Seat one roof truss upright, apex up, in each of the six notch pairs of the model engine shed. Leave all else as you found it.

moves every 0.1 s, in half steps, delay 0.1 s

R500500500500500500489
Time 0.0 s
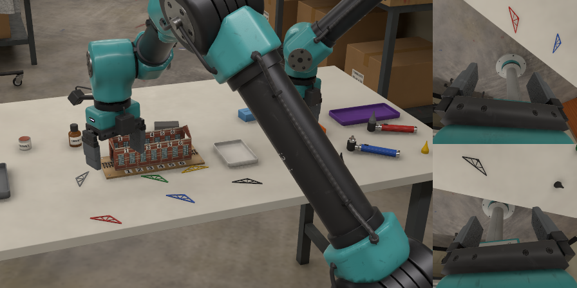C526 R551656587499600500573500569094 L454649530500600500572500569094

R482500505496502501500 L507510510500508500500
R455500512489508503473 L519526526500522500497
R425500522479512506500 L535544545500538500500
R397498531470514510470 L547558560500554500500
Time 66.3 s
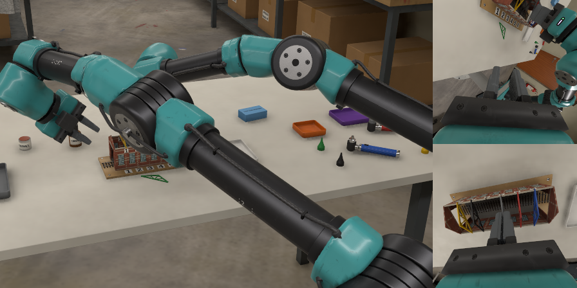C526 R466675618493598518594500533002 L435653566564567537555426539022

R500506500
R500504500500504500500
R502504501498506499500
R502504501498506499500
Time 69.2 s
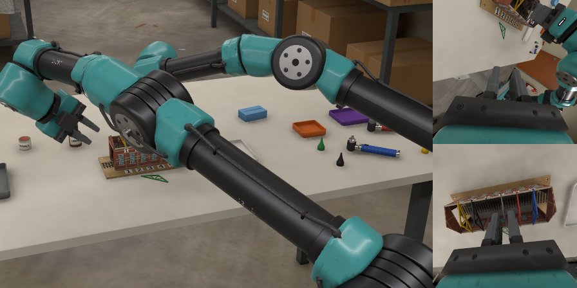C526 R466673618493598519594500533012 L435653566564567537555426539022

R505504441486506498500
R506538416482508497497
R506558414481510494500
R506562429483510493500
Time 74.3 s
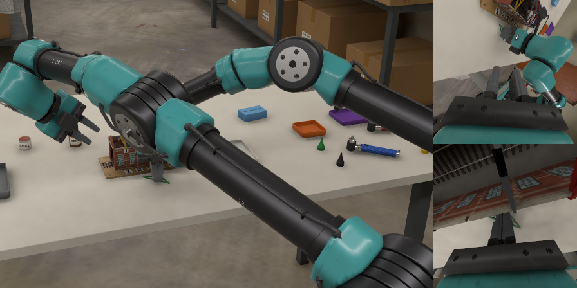C526 R469695594500600500597500523000 L435653566564567537555426539022

hold
R506504495
R512506487
R518506480
R521506479
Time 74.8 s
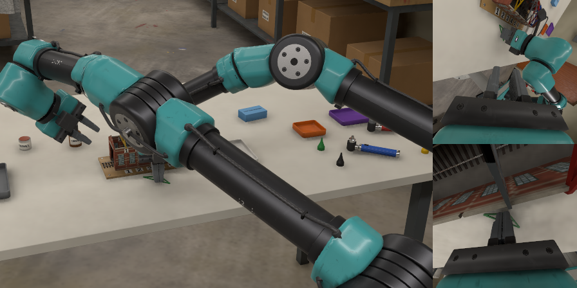C526 R470695593500600501597500523000 L435653566564567537555426539022

R515506484
hold
hold
hold
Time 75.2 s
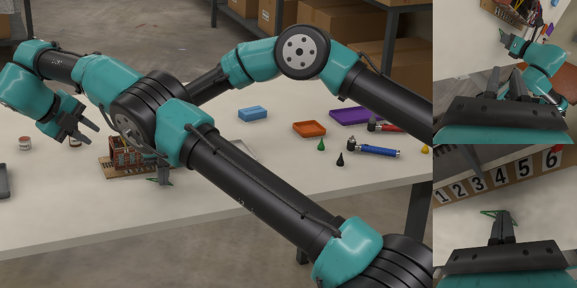C526 R472695590500600501597500523000 L435653566564567537555426539022

R501480498498502499507
R501456498498508499540
R499456498500532500540
R497474497500558500540
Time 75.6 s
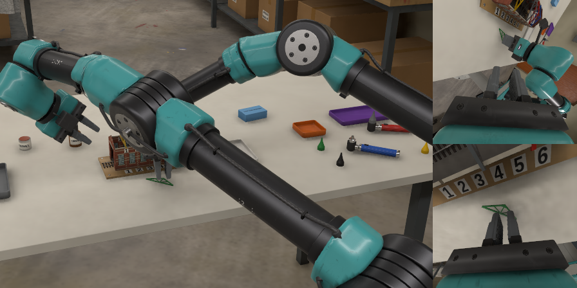C526 R473689590500600500598500517017 L435653566564567537555426539022

R495488494501568498540
R495494494501566498540
R497498495500552500540
R499498498498534499537
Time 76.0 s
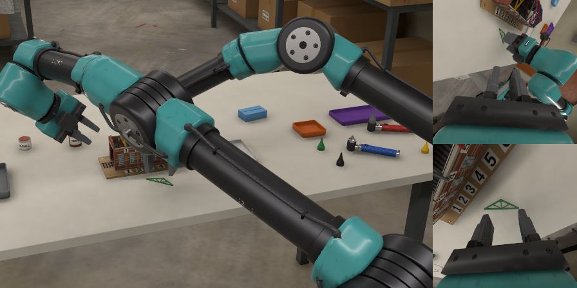C526 R472687588500600500595500470053 L435653566564567537555426539022

R499498498498518499500
R500500500500506500500
hold
hold
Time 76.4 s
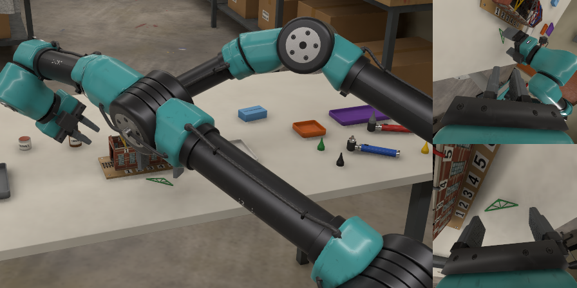C526 R472687588500600499591499458085 L435653566564567537555426539022

R500500500
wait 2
R494518498
R488536497502498501500
R488538499
R492528500
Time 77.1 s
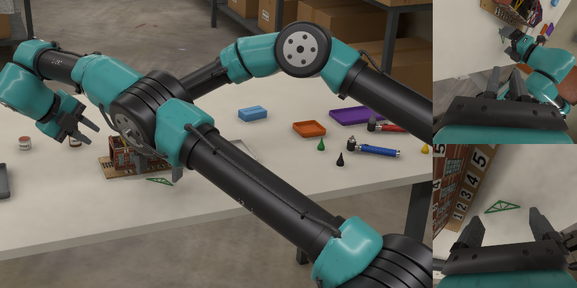C526 R470691588500600500591500459086 L435653566564567537555426539022

R498522499
R498514499
hold
R500502500
